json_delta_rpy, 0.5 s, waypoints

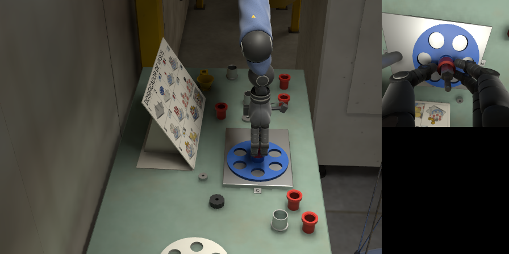R 577 -81 901, -1 1 -100, 5 100 1, 37, tips 0 -30 176, 15 29 178, -15 29 178. Base. Camera 763 1291 2009, 2 -80 -60, -100 0 -3

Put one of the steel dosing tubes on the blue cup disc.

{"arm": {"position": {"x": -1.1, "y": 7.2, "z": 66.9}, "rotation": {"roll": -0.1, "pitch": -0.1, "yaw": 0.7}, "grip": 0.31, "thumb": {"thumb_x": 0.0, "thumb_y": -5.3, "thumb_z": 0.1}, "index": {"index_x": 0.0, "index_y": 4.9, "index_z": 0.0}, "middle": {"middle_x": 0.0, "middle_y": 6.0, "middle_z": 0.0}}}
